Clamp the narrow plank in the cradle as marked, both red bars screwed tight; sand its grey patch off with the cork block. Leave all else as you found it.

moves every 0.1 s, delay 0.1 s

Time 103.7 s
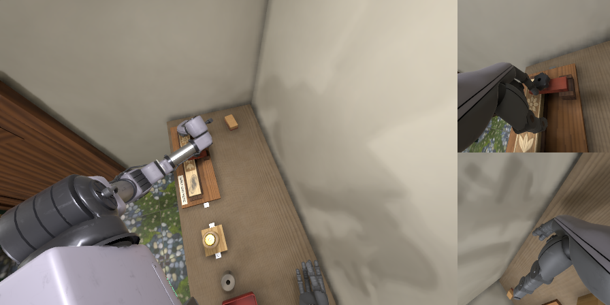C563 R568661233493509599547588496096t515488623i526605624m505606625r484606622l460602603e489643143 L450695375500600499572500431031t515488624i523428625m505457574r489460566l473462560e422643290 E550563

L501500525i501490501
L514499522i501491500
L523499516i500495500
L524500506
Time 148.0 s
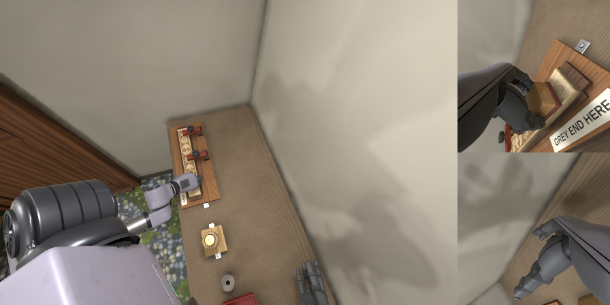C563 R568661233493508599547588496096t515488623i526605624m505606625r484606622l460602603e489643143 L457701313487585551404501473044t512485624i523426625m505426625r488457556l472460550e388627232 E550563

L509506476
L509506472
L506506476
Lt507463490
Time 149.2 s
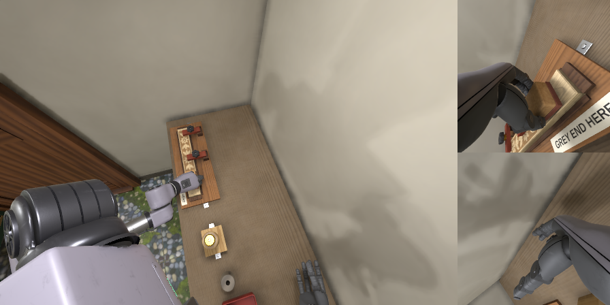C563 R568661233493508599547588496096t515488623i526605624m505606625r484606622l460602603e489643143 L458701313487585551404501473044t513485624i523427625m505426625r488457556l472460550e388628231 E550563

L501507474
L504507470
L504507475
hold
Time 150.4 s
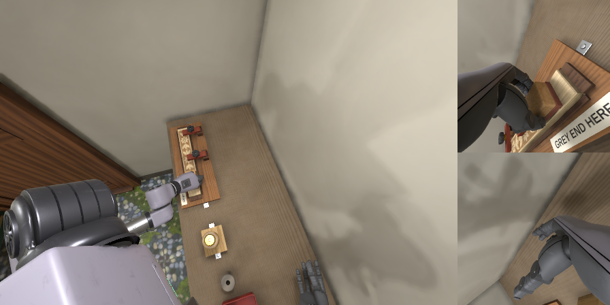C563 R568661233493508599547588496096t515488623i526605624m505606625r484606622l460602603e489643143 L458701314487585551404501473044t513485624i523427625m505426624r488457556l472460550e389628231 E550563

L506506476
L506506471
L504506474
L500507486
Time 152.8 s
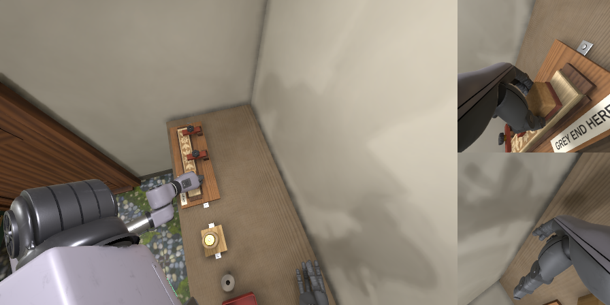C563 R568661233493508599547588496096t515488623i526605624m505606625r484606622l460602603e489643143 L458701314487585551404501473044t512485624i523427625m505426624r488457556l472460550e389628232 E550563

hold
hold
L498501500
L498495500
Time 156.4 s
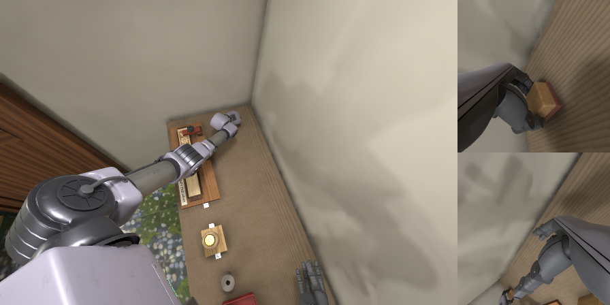C563 R568661233493508599547588496096t515488623i526605624m505606625r484606622l460602603e489643143 L504710406477585548410500457044t512485624i523427625m505426625r488457556l472460550e467631308 E550563

hold
L500500500500500500500
hold
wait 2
L500500500
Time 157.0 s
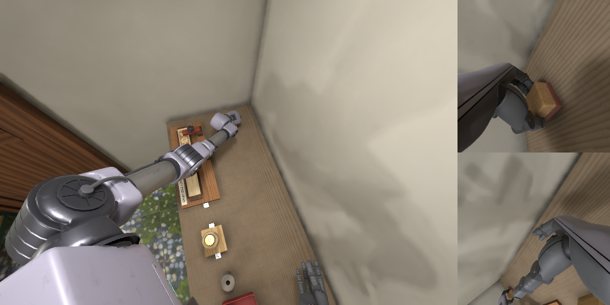C563 R568661233493508599547588496096t515488623i526605624m505606625r484606622l460602603e489643143 L504710407477585548410500457044t512485624i523427625m505426625r488457556l472460550e467631308 E550563

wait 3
Lt503473495i499512498m500512497
Lt501492499i500503499m500504499
Lt500501500i500499500m500499500
hold
Li500499500m500499500
Lt500500499
Lt500502500i500497500m500497500
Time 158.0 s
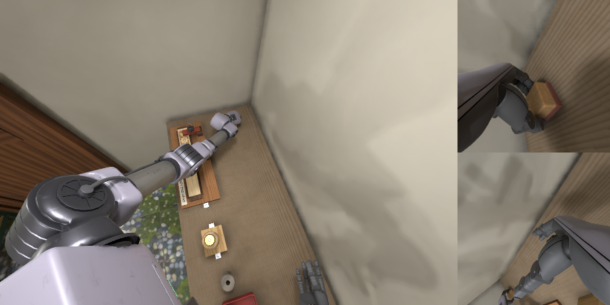C563 R568661233493508599547588496096t515488623i526605624m505606625r484606622l460602603e489643143 L504710407477585548410500457048t512488624i523425625m505424625r488457556l472460550e467631308 E550563

Lt501505500i501492500m500492500r500501503l500501503
Lt502507500i501489500m500489500r500502506l501502505
Lt502504500m500492500r500503507l501502506
Lm500497500r500501506l500501505
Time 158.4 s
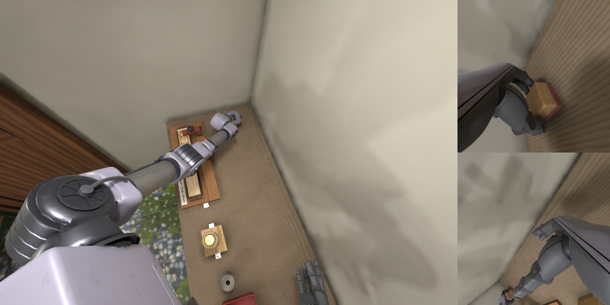C563 R568661233493508599547588496096t515488623i526605624m505606625r484606622l460602603e489643143 L504710407477585548410500457063t514493624i524416625m505415625r488459560l473462554e467631308 E550563

Lt501499500i500499500r500500504l500501504
Lt501500500i500499500m500499500r500500503
L500498499t501504500i500496500m500495500
L499494497t500506500i501494500m500493500
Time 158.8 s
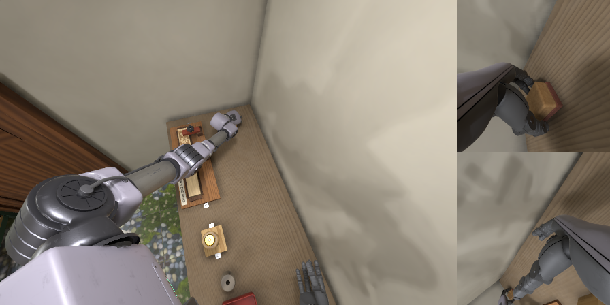C563 R568661233493508599547588496096t515488623i526605624m505606625r484606622l460602603e489643143 L504710406477585548410500457066t515494624i524413625m505413625r489460565l473463559e467631308 E550563

L499487496
L500479496
L499472493
L497466488
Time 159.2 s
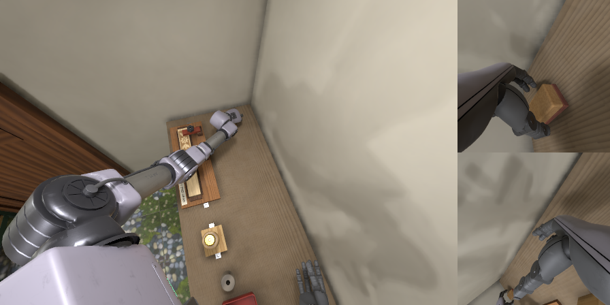C563 R568661233493509599547588496096t515488623i526605624m505606625r484606622l460602603e489643143 L504704405477585548410500457077t515499624i525407625m505407625r489460566l473463559e462635305 E550563

L492464481
L490460477
L489459475
L489460475
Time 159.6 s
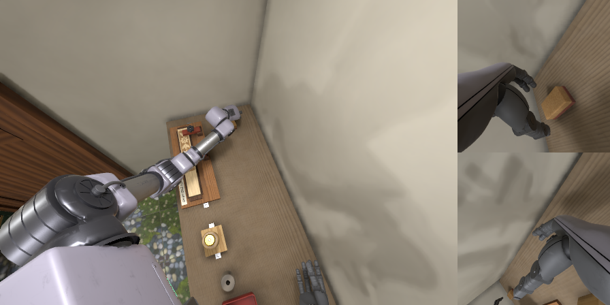C563 R568661233493509599547588496096t515488623i526605624m505606625r484606622l460602603e489643143 L501688397477585548410500457077t515499624i525407625m505407625r489460566l473463559e448642298 E550563

L489462476
L490469480
L494478486
L497487492
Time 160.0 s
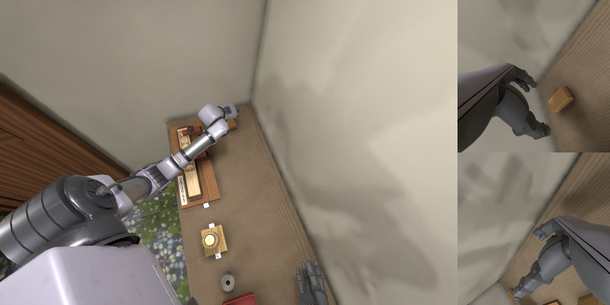C563 R568661233493508599547588496096t515488623i526605624m505606625r484606622l460602603e489643143 L497675388477585548410500457077t515499624i525407625m505407625r489460566l473463559e436644294 E550563

L499494497
hold
hold
hold
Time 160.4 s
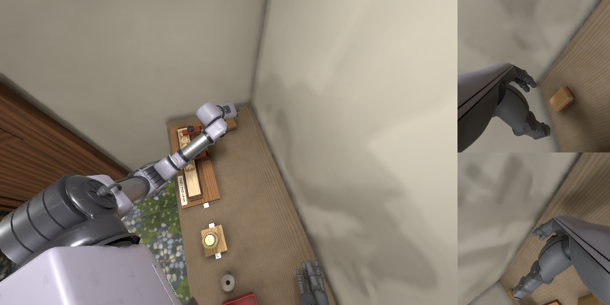C563 R568661233493508599547588496096t515488623i526605624m505606625r484606622l460602603e489643143 L496671386477585548410500457077t515499624i525407625m505407625r489460566l473463559e434643293 E550563

hold
hold
hold
hold
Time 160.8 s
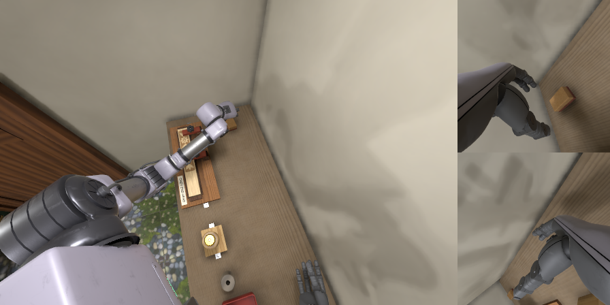C563 R568661233493508599547588496096t515488623i526605624m505606625r484606622l460602603e489643143 L496671386477585548410500457077t515499624i525407625m505407625r489460566l473463559e434643294 E550563

hold
hold
hold
hold
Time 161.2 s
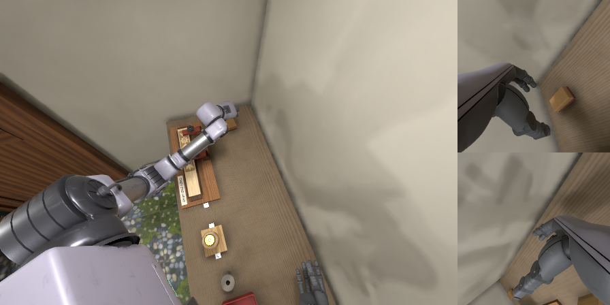C563 R568661233493508599547588496096t515488623i526605624m505606625r484606622l460602603e489643143 L496671386477585548410500457077t515499624i525407625m505407625r489460566l473463559e434643294 E550563

done
